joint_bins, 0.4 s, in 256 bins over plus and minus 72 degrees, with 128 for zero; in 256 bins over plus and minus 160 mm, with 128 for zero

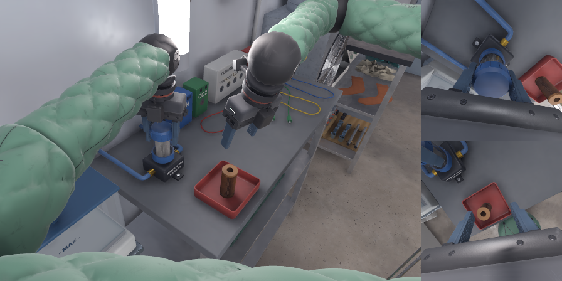R joints 85 28 -87 127 -106 100 -65, 581 22 161, 24 -7 -97, -29 -96 0, 68. L joints 87 37 -92 105 86 -87 4, 755 90 107, 0 1 -100, -90 -44 0, 56. Torso joints 648. Base. Camera 355 484 562, 42 -65 -64, -81 -58 6

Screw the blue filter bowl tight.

127 128 127 128 127 128 128 158 128 128 127 128 128 129 45 102 133 128 128 128
